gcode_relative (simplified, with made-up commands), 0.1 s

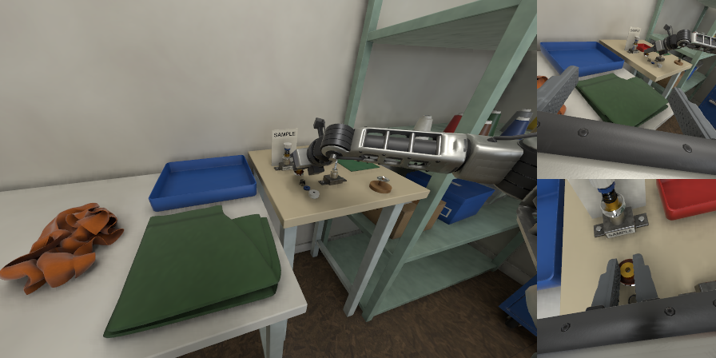R 580 -318 49, 77 -6 -63, -8 -100 0, 17. L 291 257 183, 64 -76 -7, -76 -65 2, 110. Base. Camera 125 -33 299, 81 -32 -49, -36 -93 0

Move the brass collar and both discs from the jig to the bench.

T1 G91 G1 X-0.4 Y0.1 Z-6.3 A0.0 B0.0 C0.0 S0.0
